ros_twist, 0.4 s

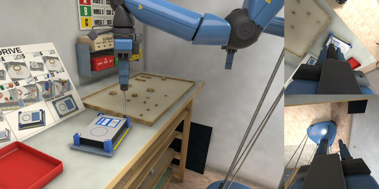R 222 -225 150, 1 0 -100, -5 -100 0, 45. L 552 287 183, 0 0 -100, -38 93 0, 30. Base. Camera 300 830 360, 31 -88 -36, -94 -34 2

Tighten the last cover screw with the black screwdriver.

right_twist: {linear: {x: 0.000, y: 0.000, z: 0.000}, angular: {x: 0.00, y: 0.00, z: 0.00}}
right_gripper: {position: 0.045}
left_twist: {linear: {x: 0.000, y: 0.000, z: 0.009}, angular: {x: 0.00, y: -0.01, z: 1.83}}
left_gripper: {position: 0.000}
cmd_vel: {linear: {x: 0.000, y: 0.000}, angular: {z: 0.000}}
